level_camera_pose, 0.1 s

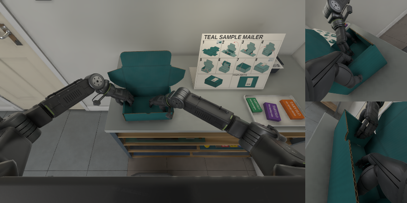R 26 632 354, -1 100 1, -84 -2 54, 72, tips 13 -3 104, 17 81 106, 4 82 105, -10 81 102, -23 81 89. L -141 604 366, 6 100 0, -100 6 -4, 17, tips 14 -31 102, 18 -60 105, 3 -61 105, -10 -61 102, -23 -58 92. Base. Head 0 57. Camera 646, 0 84 54, 100 0 0
R507658339499600501416498554072t500500500i500500500m500500500r500500500l500500500 L465651341506600500400506496017t500500500i500500500m500500500r500500500l500500500 B500500500 E500500

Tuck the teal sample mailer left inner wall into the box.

R507660338500600500416500554069t499501500m499495501 L464650342506600500400506496001t501481491i499518495m500511497r499503499l500501500
